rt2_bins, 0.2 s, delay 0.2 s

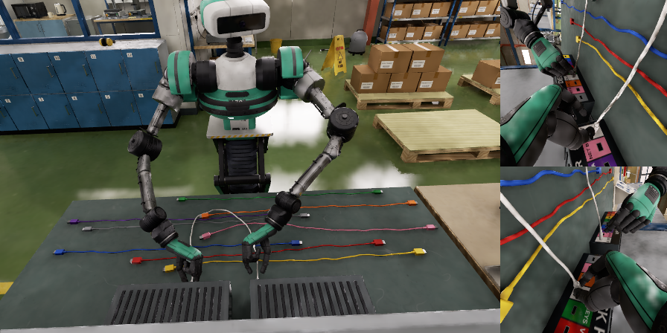R 627 -152 45, 71 1 -71, -5 100 -3, 0, tips 18 37 124, 16 56 125, 7 45 63, -10 43 56, -22 42 51. L 601 44 66, 71 0 -70, 1 100 1, 11, tips 16 -28 124, 15 -65 125, 7 -43 74, -10 -40 66, -21 -39 60. Base. Camera 1079 38 795, -81 0 -59, 2 100 -3

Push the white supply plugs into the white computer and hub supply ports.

0 129 128 128 127 127 130 255 128 128 128 128 128 128 128 128 128 128 128 128 128 128 128 128 128 128 128 128 128 225 128 128 128 128 128 128 128 128 128 128 128 128 128 128 128 128 128 128
